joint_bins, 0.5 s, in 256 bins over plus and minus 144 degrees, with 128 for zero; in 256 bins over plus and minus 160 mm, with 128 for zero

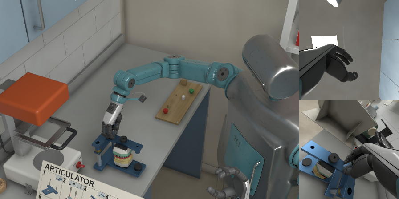R joints 41 67 -29 105 77 -68 -5, 483 -358 1061, 0 -1 -100, 86 51 -1, 9, tips 15 35 123, 24 59 124, 6 59 124. L joints 0 9 -1 138 6 25 -5, 384 216 1344, 85 -7 52, 53 9 -84, 36, tips 15 -21 124, 24 -72 126, 6 -72 125. Torso joints 386. Base. Camera 841 831 2207, -31 -72 -62, -92 40 0

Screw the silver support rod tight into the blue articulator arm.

131 121 124 139 97 106 181 0 128 128 128 128 128 128 128 127 128 128 128 128 128 128 128 128 96 128 128 128 128 128 128 128 128 128 128 128 128 128
